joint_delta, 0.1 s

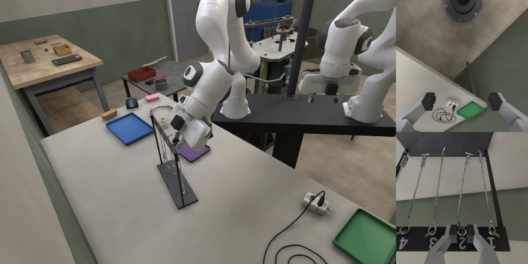R joints -33 18 22 111 -63 37 89, 722 -539 231, 38 -54 -76, 82 58 0, 13. L joints 43 -2 3 127 0 55 46, 420 -15 235, 0 0 -100, 0 100 0, 80. Camera 1285 -354 696, -79 -16 -59, -15 99 -6

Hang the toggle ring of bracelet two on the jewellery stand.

R500501499499499499500496
